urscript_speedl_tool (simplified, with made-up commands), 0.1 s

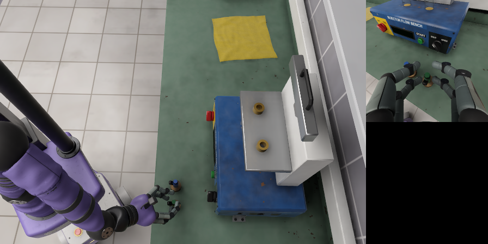R -40 973 191, 72 60 36, 45 0 -89, 23, tips 18 -21 146, 18 18 145, -18 18 145, -18 -18 145. Camera 1077, 0 90 44, 100 0 0

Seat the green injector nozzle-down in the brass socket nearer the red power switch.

speedl(in_tool([-0.019, -0.002, 0.057, 0.00, 0.00, 0.00]), a=5)
rq_move(204)
set_thumb([0.000, -0.023, 0.010])
set_index([0.000, 0.048, 0.016])
set_middle([0.000, 0.048, 0.016])
set_ring([0.000, -0.048, 0.016])
